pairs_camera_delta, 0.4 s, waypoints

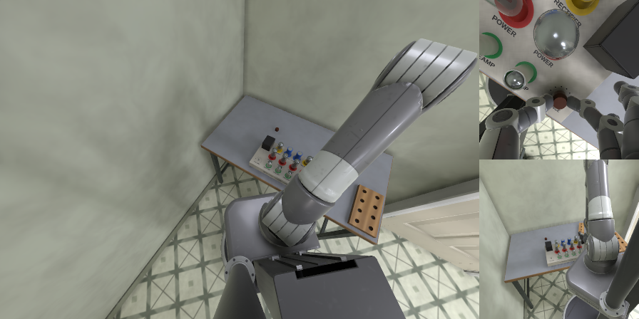R 402 145 889, 4 48 88, 99 -11 1, 19, tips 0 -21 175, 30 95 176, 0 21 178, -30 95 176. Camera 1728, 0 -49 -87

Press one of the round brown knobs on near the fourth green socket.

position x=+0 y=-1 z=-2 rotation rx=-0.1 ry=-0.1 rz=+0.1 grip=+4 thumb thumb_x=+0 thumb_y=-3 thumb_z=+0 index index_x=+0 index_y=+0 index_z=+0 middle middle_x=+0 middle_y=+2 middle_z=+0 ring ring_x=+0 ring_y=+1 ring_z=+0
